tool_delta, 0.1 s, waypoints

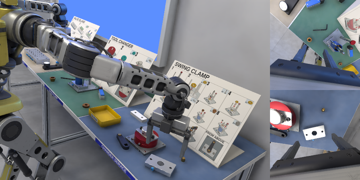R 160 476 665, 0 100 0, 88 0 -48, 110. L -370 375 1317, 1 100 0, 94 -1 -34, 57. Base. Camera 567, 5 40 92, 99 -12 0

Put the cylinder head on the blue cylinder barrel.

R500500500500501500500 L500469501501500493500 B500500500
